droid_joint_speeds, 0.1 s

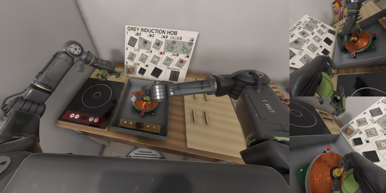R joints 81 24 -101 116 38 -72 82, 429 13 58, 2 1 -100, 93 38 2, 20, tips 16 22 107, 17 70 108, 7 44 71, -10 42 62, -22 40 57. L joints 54 48 -40 91 90 -81 -40, 508 225 135, 1 -1 -100, -33 94 -1, 30, tips 16 -16 107, 16 -78 108, 6 -43 74, -10 -40 66, -21 -39 60. Torso joints 446. Base. Head 3 55. Camera 96 5 554, 57 3 -82, 5 -100 0

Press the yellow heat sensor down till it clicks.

[0.02, 0.01, 0.02, 0.01, 0.02, -0.01, -0.01, 0.80, 0.000, 0.000, 0.000, 0.000, 0.000, 0.000, 0.000, 0.000, 0.000, 0.000, 0.000, 0.000, -0.005, -0.004, 0.019, 0.00, 0.00, 0.00, 0.00, 0.00, 0.00, 0.00, 0.69, 0.000, 0.000, 0.000, 0.000, 0.000, 0.000, 0.000, 0.000, 0.000, 0.000, 0.000, 0.000, 0.000, 0.000, 0.000, 0.000, 0.000, 0.000, 0.00, 0.00, 0.00]
